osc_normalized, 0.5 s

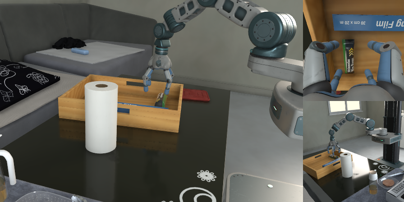R 628 -325 124, 3 0 -100, 80 -59 2, 113, tips 0 -66 157, 66 0 158, 0 66 158, -66 0 158. Camera 331 920 525, 23 -91 -35, -96 -28 7

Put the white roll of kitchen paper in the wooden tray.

[0.135, 0.597, 0.375, 0.004, -0.075, -0.005, -0.76, 0.000, -0.079, 0.001, 0.074, 0.000, 0.001, 0.000, 0.073, 0.001, -0.081, 0.000, 0.001]
